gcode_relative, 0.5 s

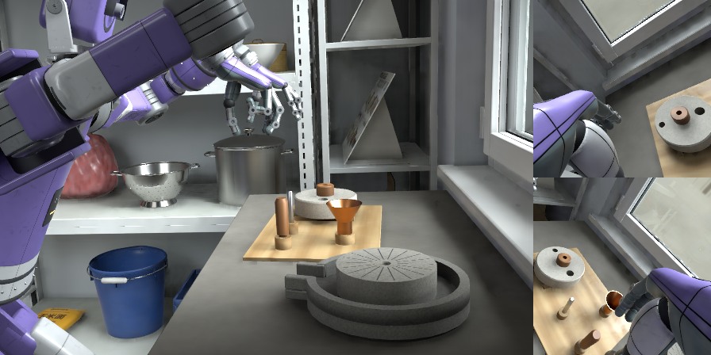R 413 54 253, 0 -1 -100, 98 19 -1, 45, tips 15 16 124, 23 75 126, 6 77 125, -10 40 66. L 477 382 240, 0 0 -100, -100 0 0, 96, tips 15 12 123, 21 -106 124, 4 -106 125, -12 -107 122. Base. Camera 387 -1031 373, 4 98 -20, 100 -6 -5

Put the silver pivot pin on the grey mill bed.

T1 G91 G1 X54.8 Y71.2 Z-70.1 A-0.1 B0.3 C10.7 S27.9
T1 M100 (thumb) 0.0 8.1 -0.9
T1 M100 (index) 0.0 -2.9 -0.9
T1 M100 (middle) 0.0 -6.3 -1.0
T1 M100 (ring) -0.1 0.5 -1.2
